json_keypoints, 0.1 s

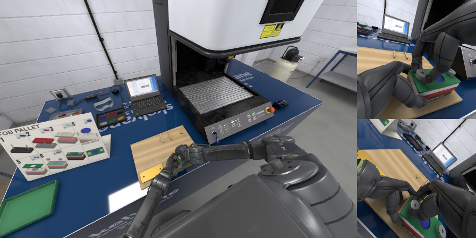R 390 -178 81, 0 1 -100, 99 14 0, 19, tips 15 23 104, 20 55 105, 5 56 105, -8 35 48, -18 34 43. L 390 -182 40, 0 -84 -55, -100 0 0, 53, tips 13 -8 104, 20 -74 105, 6 -74 105, -8 -36 47, -18 -36 42. Base. Head -26 47. Camera 125 -37 723, 61 -30 -73, -44 -90 0
{"right": {"points": [390.4, -179.3, 201.0, 370.6, -181.3, 81.1, 409.5, -175.6, 81.0], "thumb": [14.6, 23.5, 104.5], "index": [19.7, 54.8, 105.1], "middle": [5.0, 55.9, 104.9], "ring": [-8.0, 34.5, 48.0], "little": [-17.9, 34.2, 43.2]}, "left": {"points": [390.0, -81.6, 105.8, 353.3, -182.2, 40.4, 426.7, -182.1, 40.2], "thumb": [12.6, -7.9, 104.3], "index": [20.0, -74.2, 105.5], "middle": [5.6, -73.6, 105.3], "ring": [-8.1, -36.4, 46.8], "little": [-18.2, -35.5, 42.4]}, "base": [0.0, 0.0, 0.000], "head": [-0.453, 0.821]}

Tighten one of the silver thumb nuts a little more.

{"right": {"points": [390.0, -179.0, 201.0, 369.0, -181.4, 81.1, 410.0, -175.4, 81.0], "thumb": [14.9, 21.8, 104.2], "index": [19.7, 55.5, 104.9], "middle": [5.2, 56.5, 104.8], "ring": [-7.5, 33.9, 48.1], "little": [-17.9, 33.4, 43.5]}, "left": {"points": [389.0, -81.2, 106.1, 360.5, -181.8, 40.7, 417.0, -181.8, 40.6], "thumb": [16.8, -53.2, 88.5], "index": [18.0, -47.0, 100.5], "middle": [4.4, -46.3, 97.3], "ring": [-9.1, -35.4, 47.8], "little": [-18.2, -34.5, 43.4]}, "base": [0.0, -0.1, 0.000]}
